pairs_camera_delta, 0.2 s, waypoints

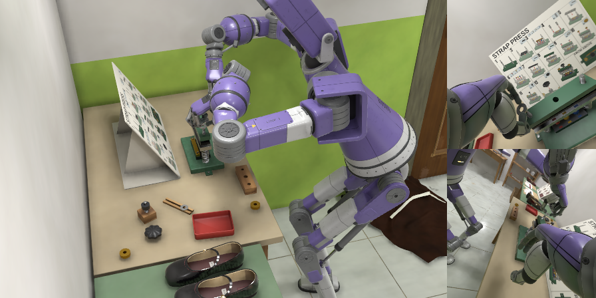R -16 -200 1980, 3 80 60, -2 60 -80, 49, tips 15 15 124, 24 79 126, 7 79 126, -10 40 66. L -69 -70 1763, -2 81 58, 97 -12 21, 11, tips 17 -28 107, 18 -64 108, 6 -44 63, -10 -43 56. Base. Camera 1155, -3 -80 -59

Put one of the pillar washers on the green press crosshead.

R: position x=+0 y=+0 z=-1 thumb thumb_x=+0 thumb_y=+0 thumb_z=+0 index index_x=+0 index_y=+1 index_z=+0 middle middle_x=+0 middle_y=+1 middle_z=+0 ring ring_x=+0 ring_y=+0 ring_z=-1 | L: position x=+2 y=+0 z=+4 rotation rx=+0.3 ry=+0.3 rz=-0.2 grip=-11 thumb thumb_x=+0 thumb_y=-4 thumb_z=-2 index index_x=+1 index_y=+7 index_z=-3 middle middle_x=+0 middle_y=-1 middle_z=-1 ring ring_x=+0 ring_y=+0 ring_z=+0 | base forward=+0 left=+0 turn_left=+0.0
